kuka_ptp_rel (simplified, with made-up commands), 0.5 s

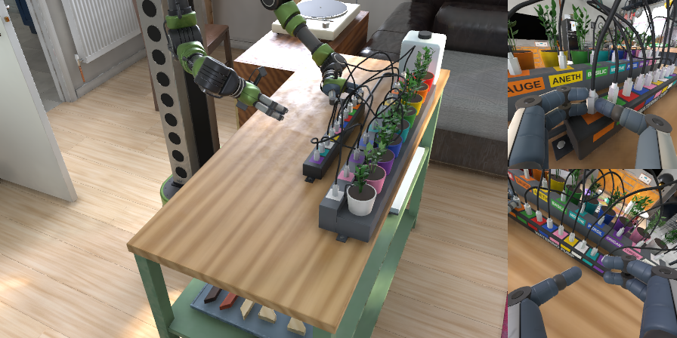R joints 43 4 99 52 -110 0, 533 -393 945, 84 22 -50, 45 -79 41, 27, tips 0 -22 129, 12 21 131, -12 21 130. L joints -18 21 38 104 -59 -34, 645 -105 857, 82 -57 -6, -58 -81 -6, 7, tips 0 11 126, 12 -13 131, -12 -12 131. Torso joints 677. Base. Camera 1026 -1421 1627, -40 69 -61, 88 47 -6

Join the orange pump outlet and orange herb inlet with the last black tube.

R: PTP_REL {A1 0.13, A2 -0.24, A3 0.32, A4 0.05, A5 -0.08, A6 -0.08}
R: GRIP(26.8)
L: PTP_REL {A1 1.20, A2 -8.19, A3 15.84, A4 -6.13, A5 0.26, A6 10.39}
L: GRIP(22.5)
L: SET_thumb({thumb_x 0.0, thumb_y 7.2, thumb_z 2.9})
L: SET_index({index_x 0.0, index_y -5.0, index_z 0.0})
L: SET_middle({middle_x 0.0, middle_y -7.5, middle_z -0.3})
